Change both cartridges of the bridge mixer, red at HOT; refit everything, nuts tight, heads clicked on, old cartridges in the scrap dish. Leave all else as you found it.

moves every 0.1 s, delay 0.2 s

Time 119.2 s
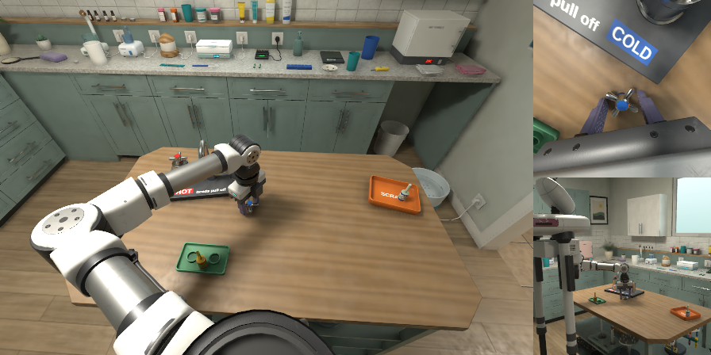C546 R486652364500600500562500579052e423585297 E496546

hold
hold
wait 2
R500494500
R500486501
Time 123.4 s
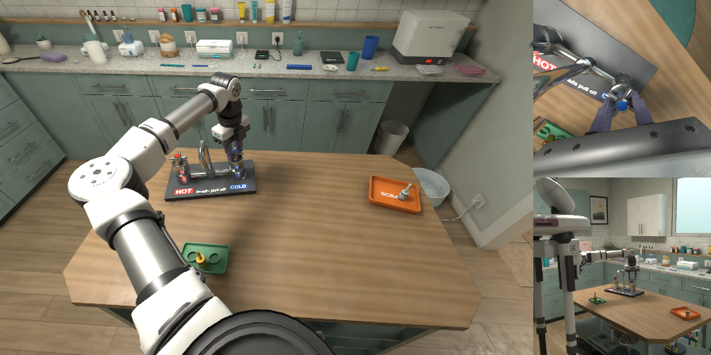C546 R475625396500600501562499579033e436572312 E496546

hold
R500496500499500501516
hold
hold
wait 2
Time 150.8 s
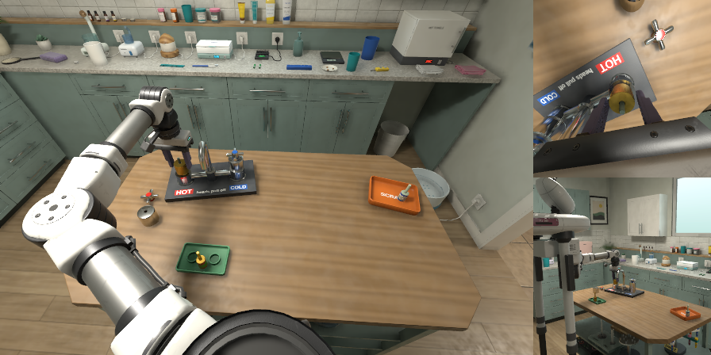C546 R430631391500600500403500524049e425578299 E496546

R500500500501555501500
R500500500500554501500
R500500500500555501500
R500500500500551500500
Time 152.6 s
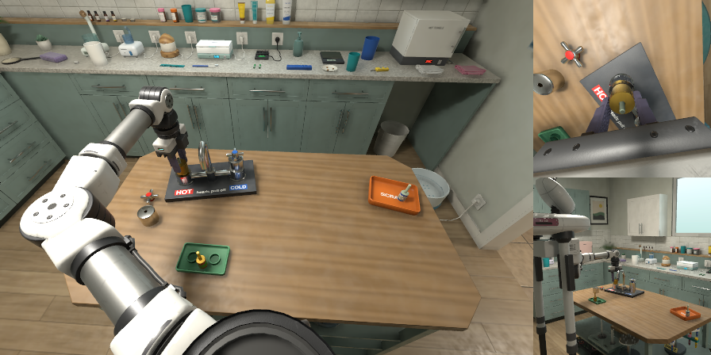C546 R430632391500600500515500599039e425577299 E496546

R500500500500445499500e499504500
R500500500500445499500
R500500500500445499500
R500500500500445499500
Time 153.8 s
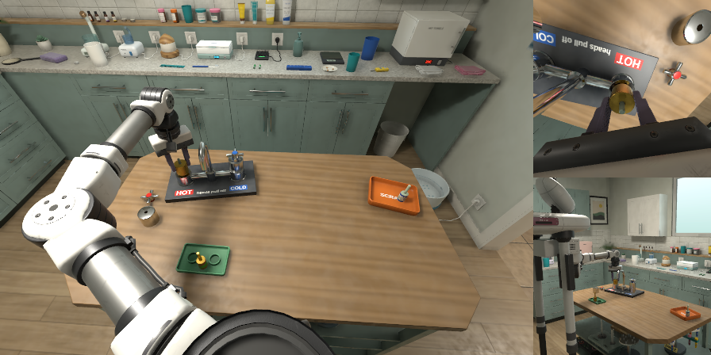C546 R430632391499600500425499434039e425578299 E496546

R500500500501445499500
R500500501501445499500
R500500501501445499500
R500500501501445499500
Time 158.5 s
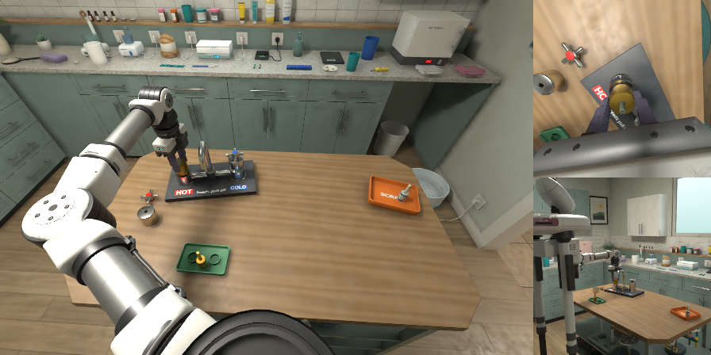C546 R430631391500600500519500598039e425578300 E496546

R500500501500445499500
R500500501500445499500
R500500501500445499500
R500500501500445499500
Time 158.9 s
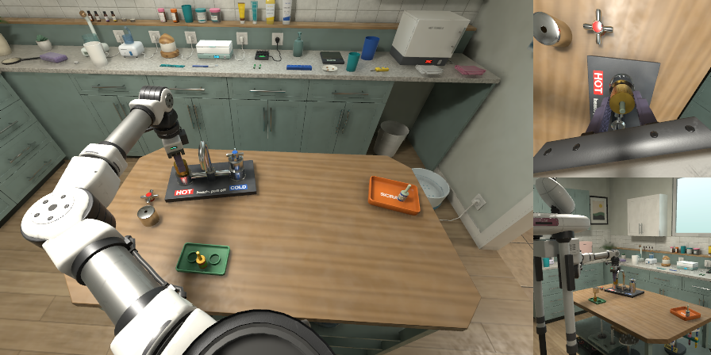C546 R430631391500600500447500585039e425577299 E496546

R500500501500445499500
R500500501500445499500
R500500501500445499500
R500500501500445499500
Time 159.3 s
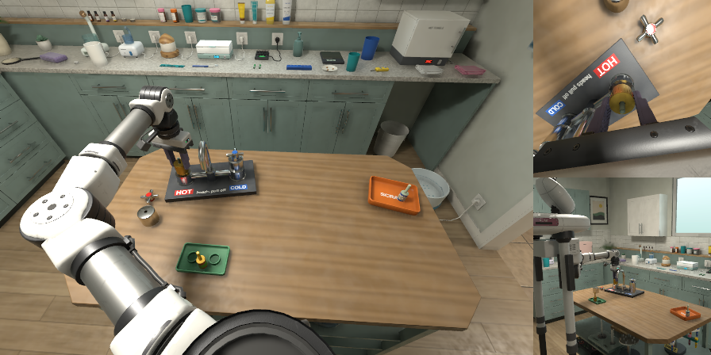C546 R430631391499600500402499520039e425577299 E496546

R500500501501445499500
R500500501501445499500
R500500501501445499500e499504498
R500500501501445499500
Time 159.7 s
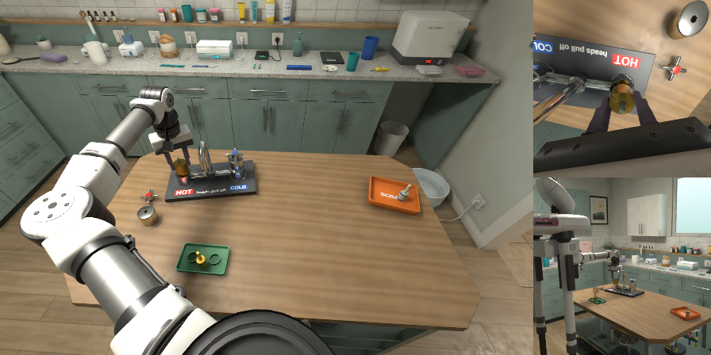C546 R430631391499600500418499442039e425576300 E496546

R500500501501445499500
R500500501501445499500
R500500501501445499500
R500500501501445499500
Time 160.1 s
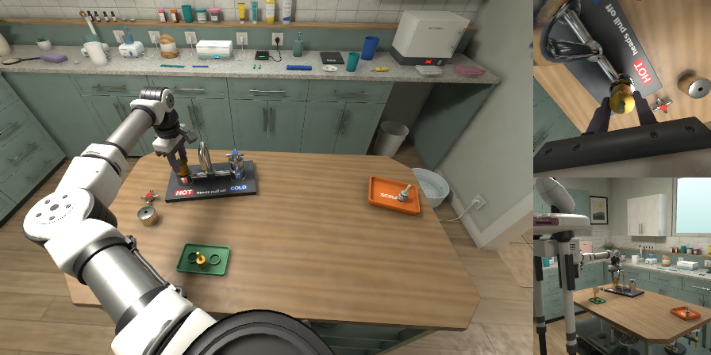C546 R430632391499600499486499401039e425578300 E496546

R500500501501445499500
R500500500500445500500
R500500500500448500500
R500498500500467500500
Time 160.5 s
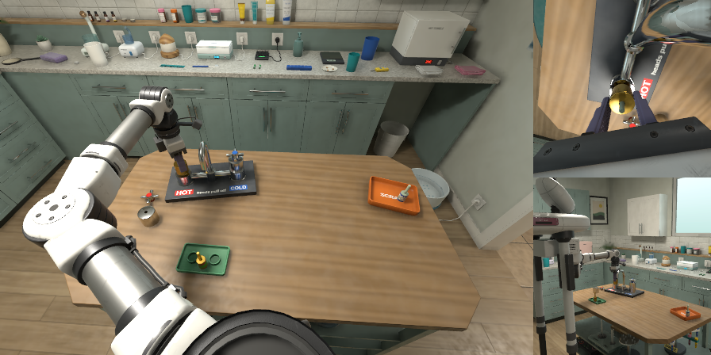C546 R430632391500600500563500422039e425578300 E496546

R500497500
hold
R500499500
hold
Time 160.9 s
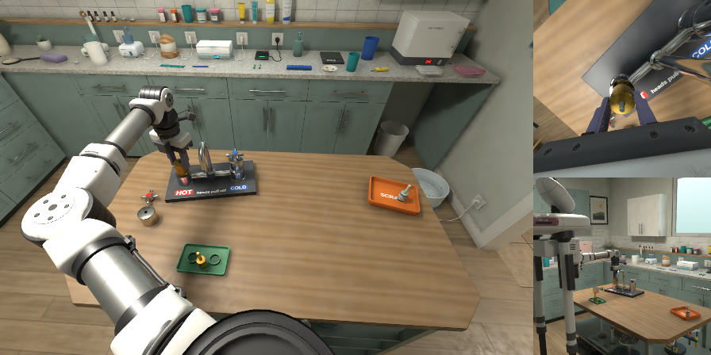C546 R430631391500600500592500462039e425577300 E496546

hold
R500490500
R500478500
R500465500
R500459499
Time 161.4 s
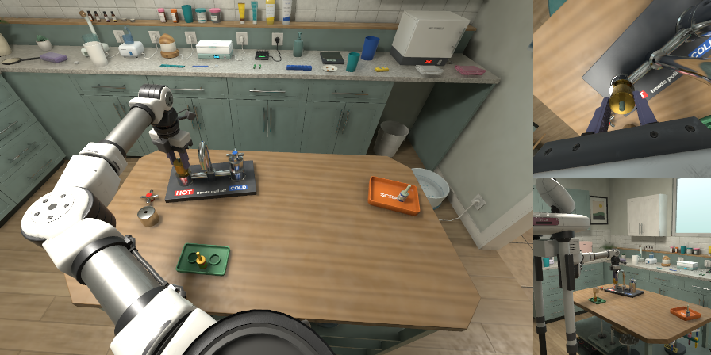C546 R430629391500600500592500462039e425576300 E496546

R501466492500503500500
R503479482500507500500
R505496468500509500500
R507509458500510500500e476511460
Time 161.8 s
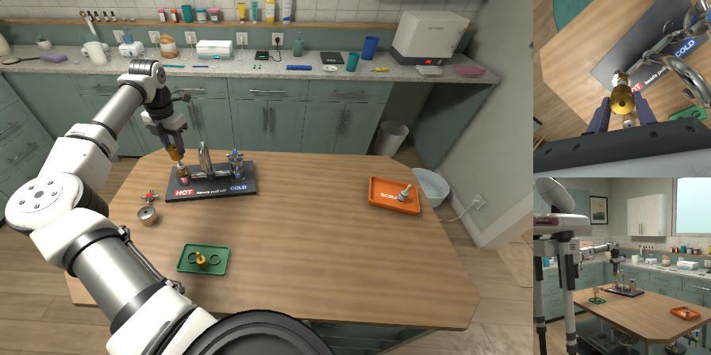C546 R430614390500600500592500460039e425569299 E496546

R507519453500511499500
R508525452499510499500
R508529453499507500500
R508532455500505500500
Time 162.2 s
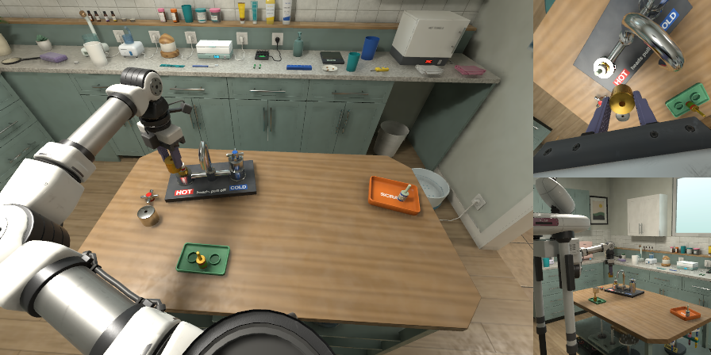C546 R433616373500600501585501447039e416571284 E496546

R508535458500506499500
R507538462499507499500
R505539470499508500500
R504538479500508500500
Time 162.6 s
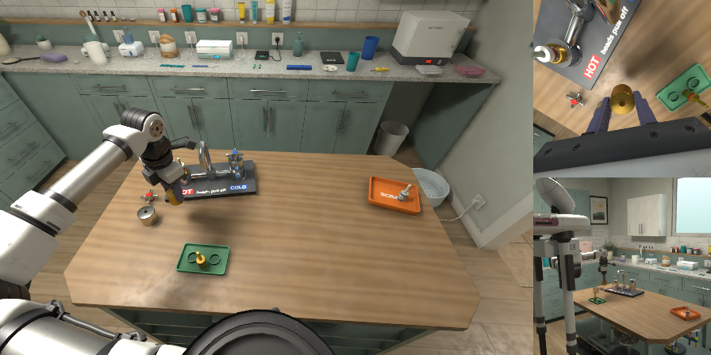C546 R435628356499600501580501440039e409579266 E496546

R503531489
R501522497500502500514
R499512500500500500500
R500504500
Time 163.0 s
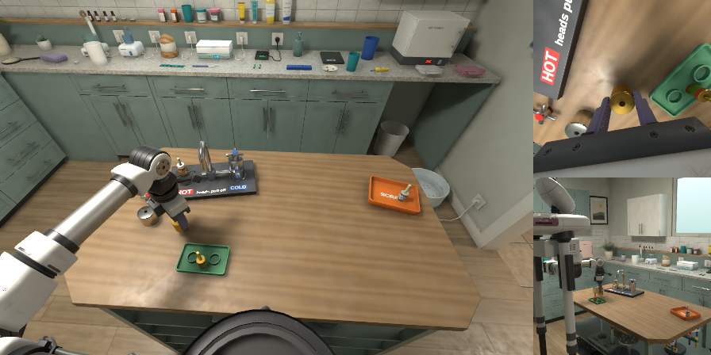C546 R437645344500600500573500431039e408587257 E496546

hold
hold
hold
hold
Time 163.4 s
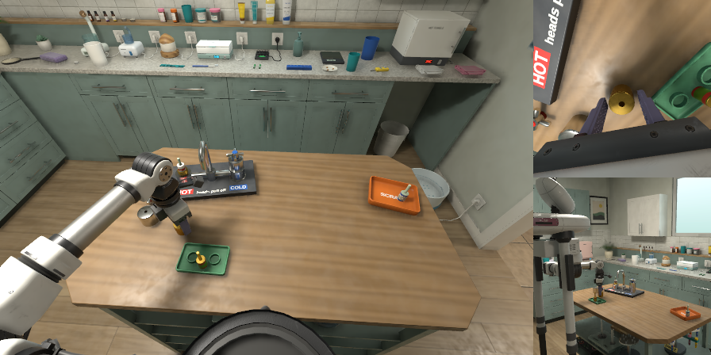C546 R437649344500600500573500431053e408588257 E496546

hold
R500488500
R499475501500500500485
R498467508
R497465518e502486519
R495467529
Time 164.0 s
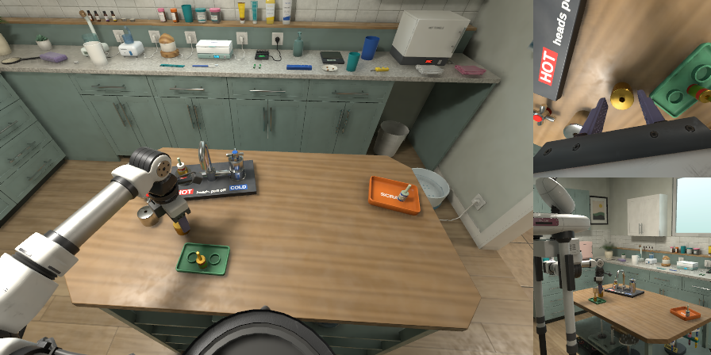C546 R437643344500600500573500431053e408585257 E496546

R494470537
R493473541
R493477544
R492482546
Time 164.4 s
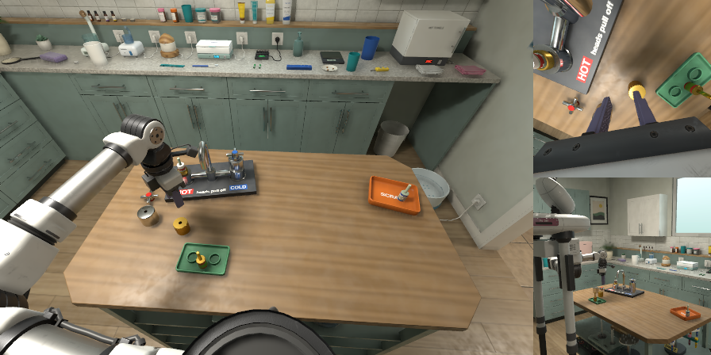C546 R436629356500600500573500431038e410579268 E496546

R492485547
R492491547500500501500
R492498544
R494509533
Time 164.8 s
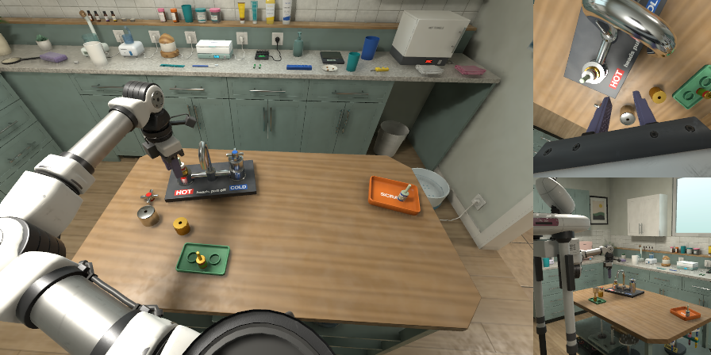C546 R433620375501600500573499431038e416573285 E496546

R496518522
R497523511
R499523503
R500518500
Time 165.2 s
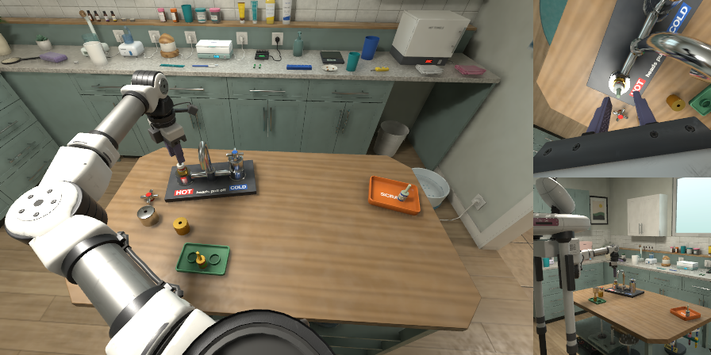C546 R430622390500600500573500431038e425573299 E496546

R500512500
R500506500
hold
hold
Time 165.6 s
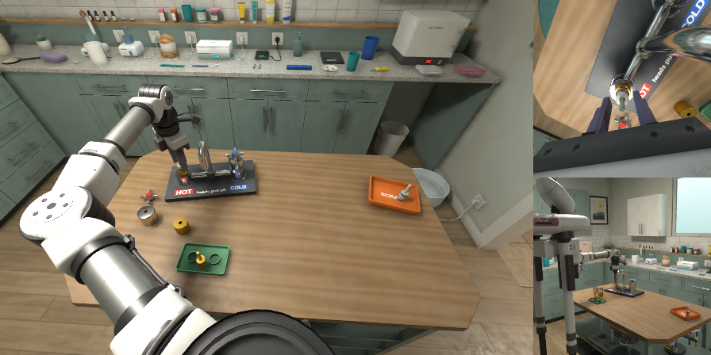C546 R430630391500600500573500431038e425577299 E496546

R500500500500500499481
hold
R500500500500500500500
hold
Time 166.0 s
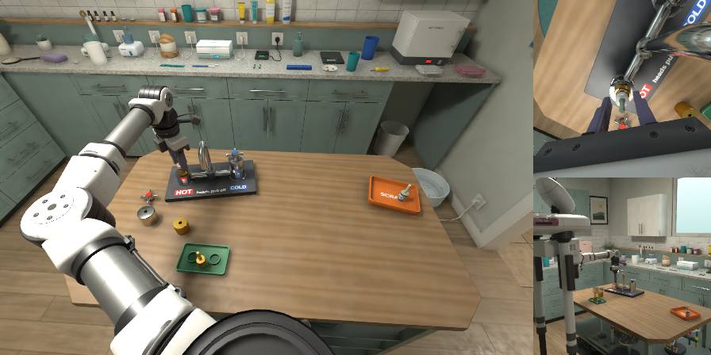C546 R430631391500600500573500431038e425577299 E496546

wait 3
R500500500500500500496
hold
hold
R500492500
R500483500
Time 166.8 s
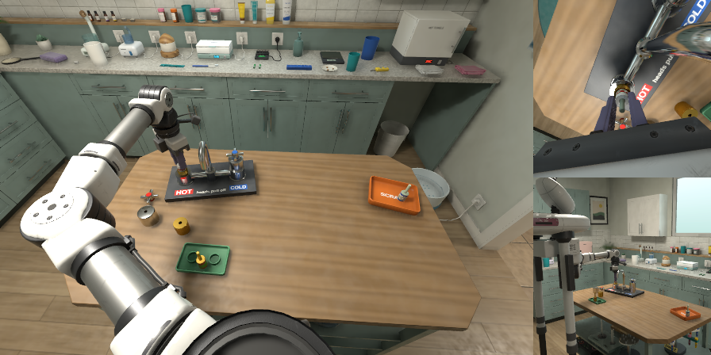C546 R430631391500600500573500431022e425577299 E496546

R499474500
R499471498
R499478492
R499490484
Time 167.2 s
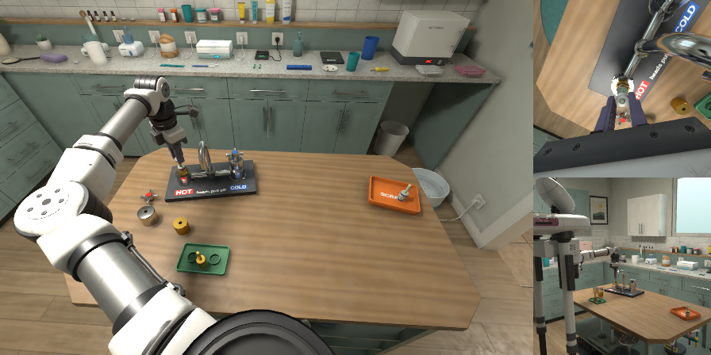C546 R430623391500600500573500431022e425574300 E496546

R497505473e483507474
R497518464e479514466
R496528459e478519460
R496533459
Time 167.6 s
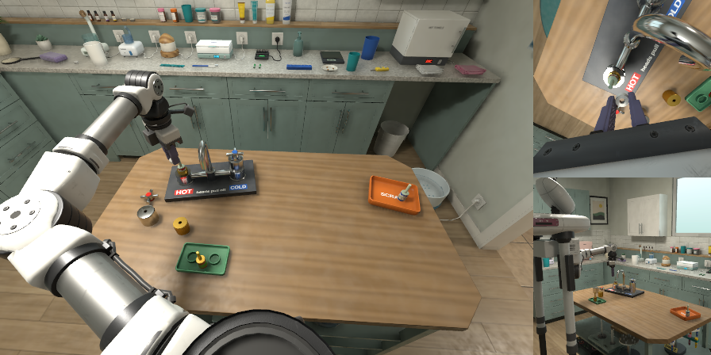C546 R429620382500600500573501431022e421571293 E496546

R497537462
R498542466
R498541475
R499539483
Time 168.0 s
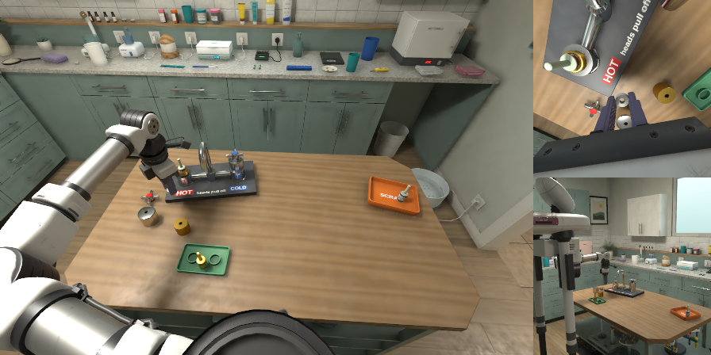C546 R427637365500600500573500431022e412581276 E496546

R499532491
R500523497500500500514
R500511500
hold
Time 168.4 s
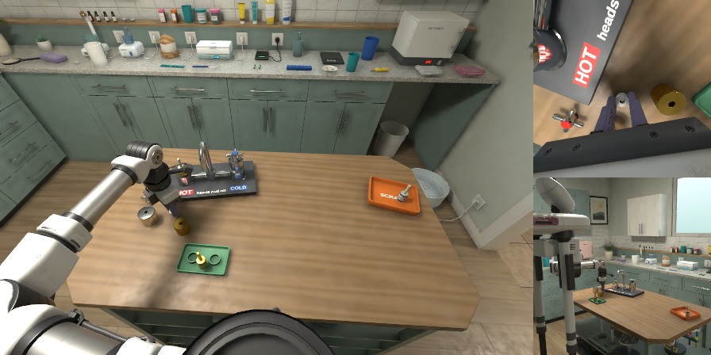C546 R427652359500600500573500431022e411589268 E496546

hold
hold
hold
R500493500
R500483501500500500490
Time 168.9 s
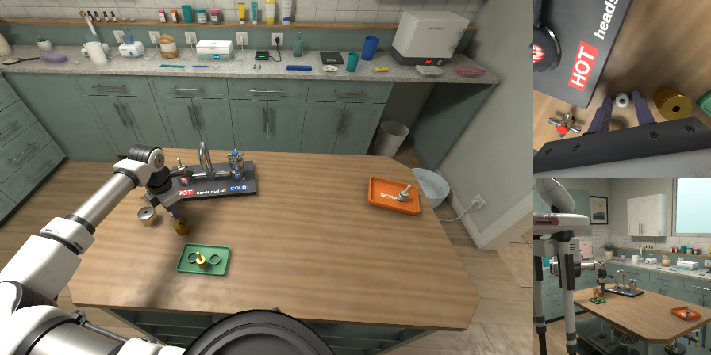C546 R427654359500600500573500431036e411591268 E496546

R500470505
R500460511
R501456520
R503457529
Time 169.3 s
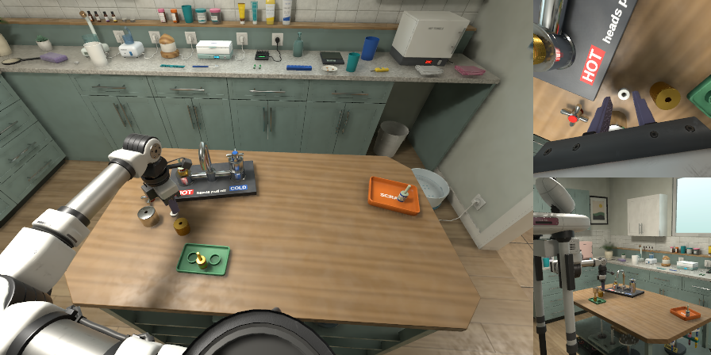C546 R427644360500600500573500431036e411587269 E496546

R504461536
R504466541
R504473543
R504481541
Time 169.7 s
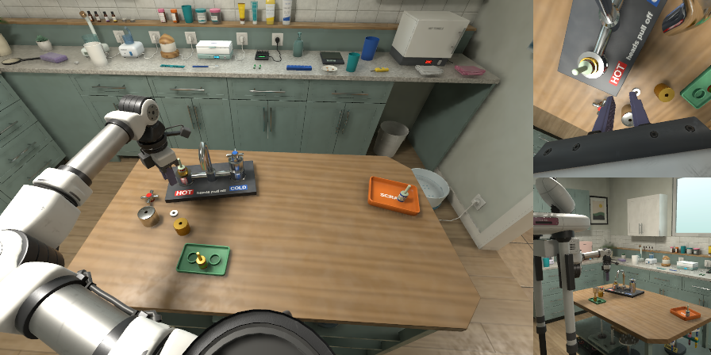C546 R428626373500600500573500431026e414577281 E496546

R503494533
R502507523
R500520511
R500526504
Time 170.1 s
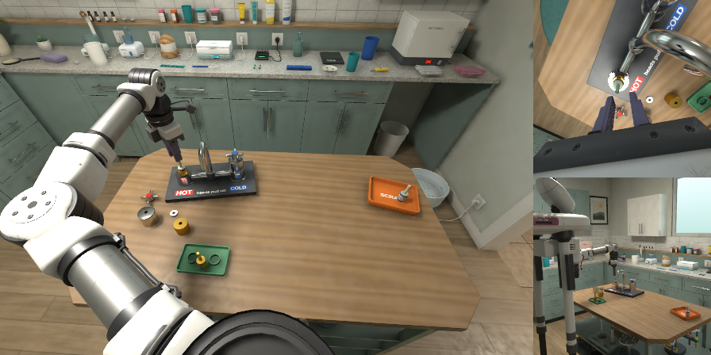C546 R430620389501600500573499431026e423572297 E496546

R500524500
R500517500
R500508499
hold
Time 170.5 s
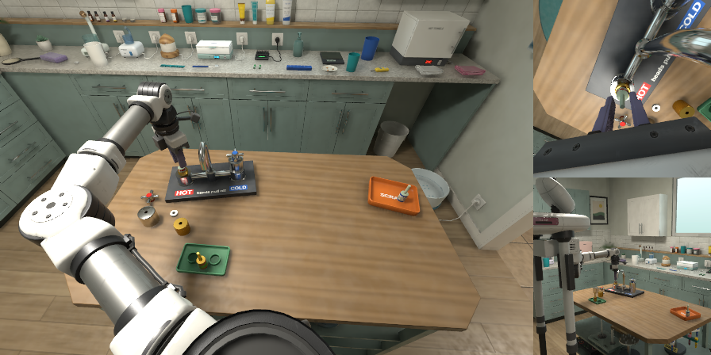C546 R430630391500600500573500431026e425576300 E496546

R500500500
R500500500500500500474
hold
hold
hold
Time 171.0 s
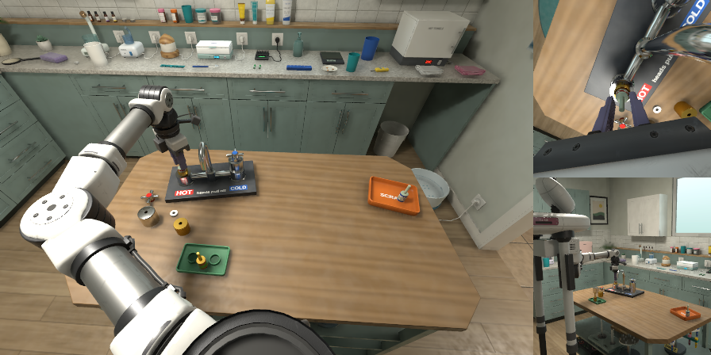C546 R430631391500600500573500431026e424577299 E496546

R500500500
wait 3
R500493500
R499484500
R499473500
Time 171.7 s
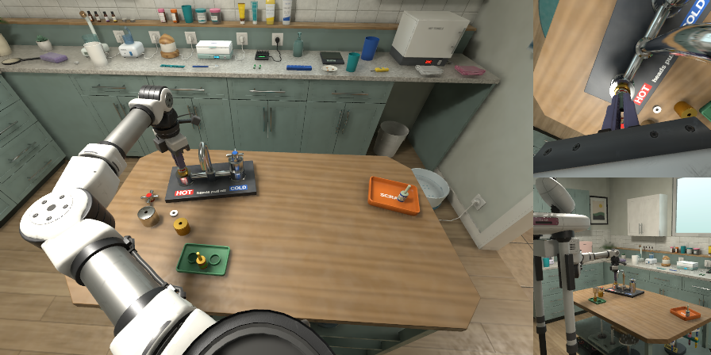C546 R430631391500600500573500431007e424577299 E496546

R501464501
R507459506501503501500
R515462512500506501500
R526472522499507500500
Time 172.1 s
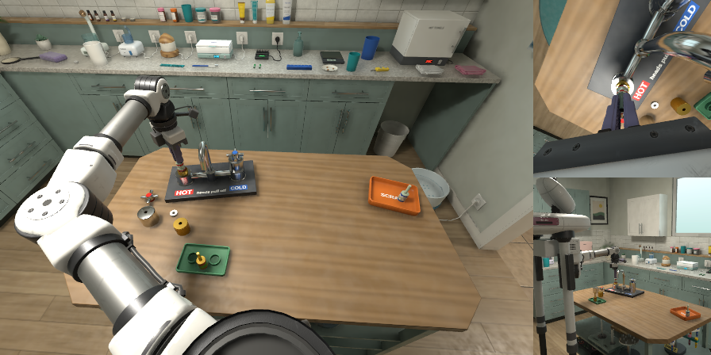C546 R430623391500600500573500431007e425573299 E496546

R536478528499507500500
R542483529500507500500
R544487528500507500500
R546491527500507500500
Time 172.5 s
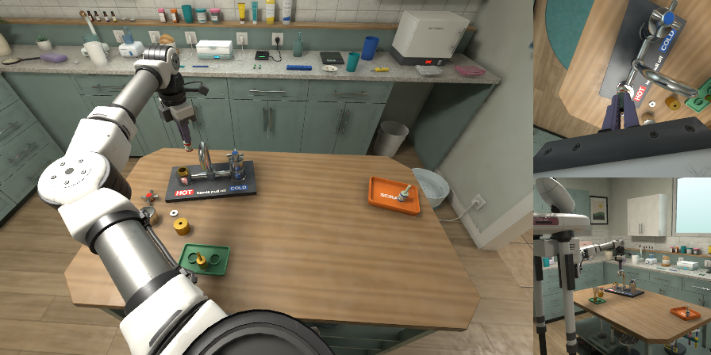C546 R441609399500600500566500425007e434565309 E496546

R548494525500507501500
R549496522500507501500
R550496520501507500500
R551498518501507500500
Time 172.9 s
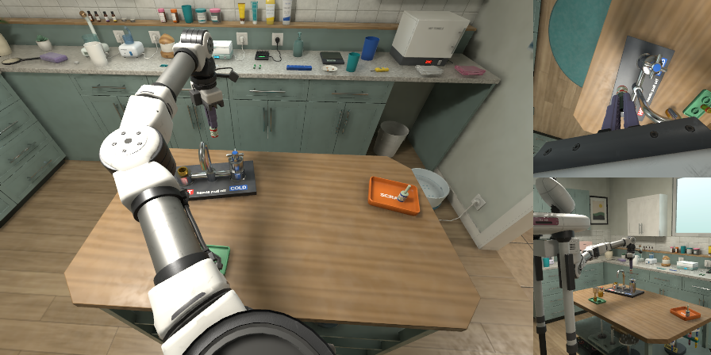C546 R458605409500600499558499419007e451563322 E496546

R552500516500507500500
R553501513500507500500
R554502511500507500500
R554502508500507500500
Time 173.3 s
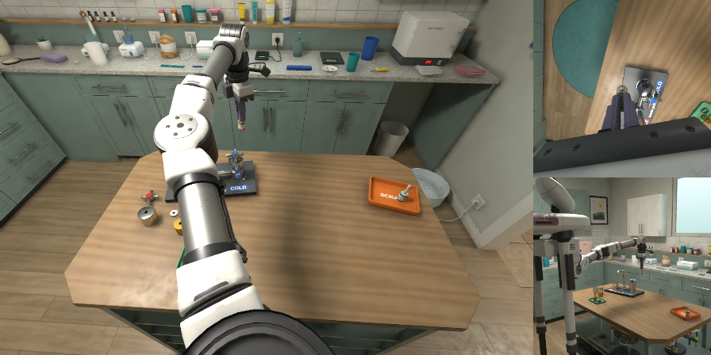C546 R483604418500600500548500412007e468562330 E496546

R554503504500507500500
R554504501501507500500
R554505499501507500500
R554506496500507500500
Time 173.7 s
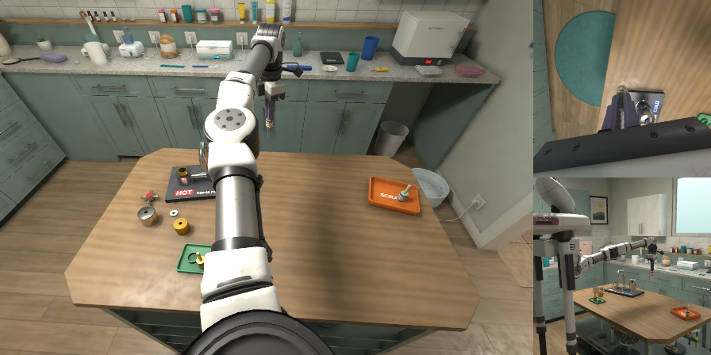C546 R507605421500600500539500408007e486562334 E496546

R554506493500507499500
R553506490500507499500
R552507488500507500500
R552508484500507500500
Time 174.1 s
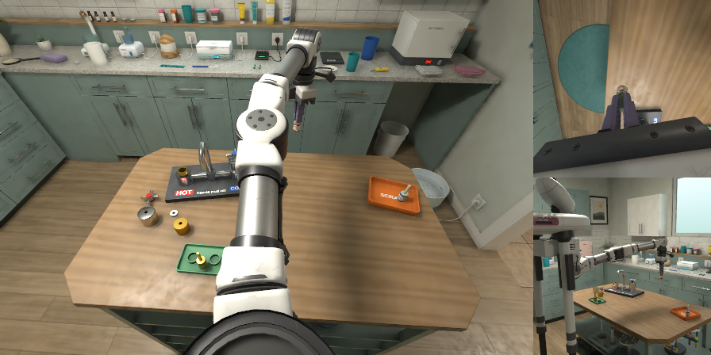C546 R530607419500600500529500404007e498564335 E496546

R551508482500507500500
R550507479500507499500
R549507477500507499500
R547508474500507500500e513508500
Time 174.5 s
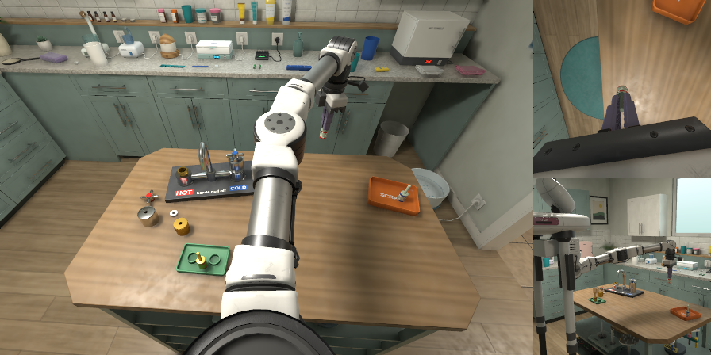C546 R552611413500600500519500402007e506565335 E496546

R546509472499507500500
R545510470499507500500
R543509469500507500500
R541509467500507500500
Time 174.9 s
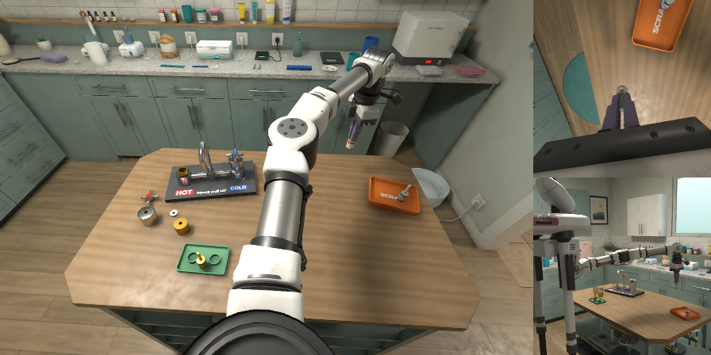C546 R573614402500600500508500400007e512568335 E496546

R539510466500507499500
R535510467500507499500
R529509470500507500500
R520507477499507500500
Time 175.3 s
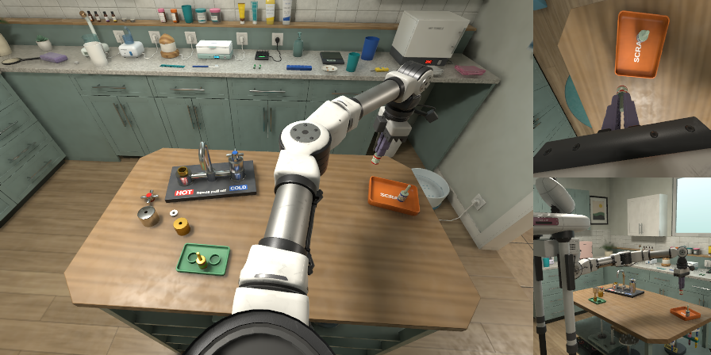C546 R591618387500600500497500400007e517570334 E496546

R512506485499506500500
R505503494500504500500
R502501498
hold
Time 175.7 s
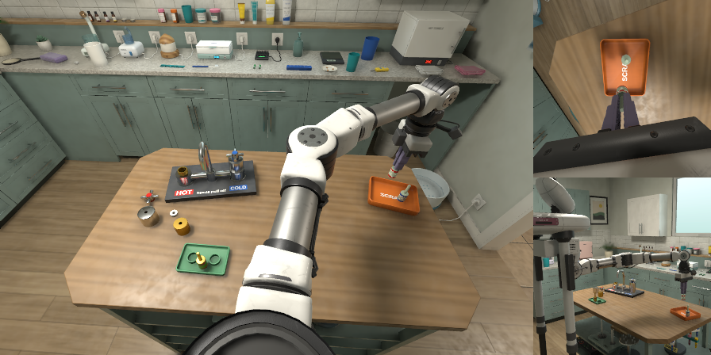C546 R600622377500600500488500401007e520572334 E496546

hold
hold
R500506501
R500514500
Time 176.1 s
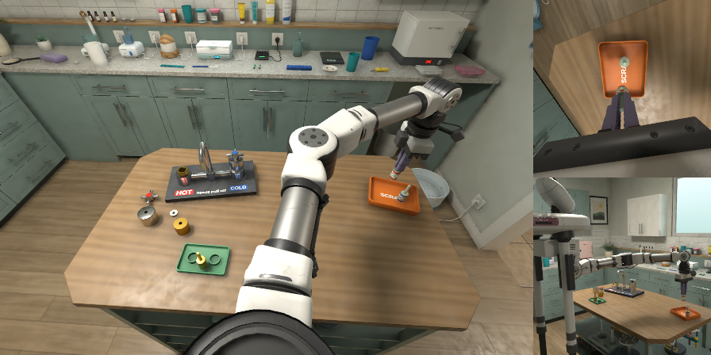C546 R601622377500600500486500401007e521572333 E496546

R500526500
R500533500
R500535500
R500531500
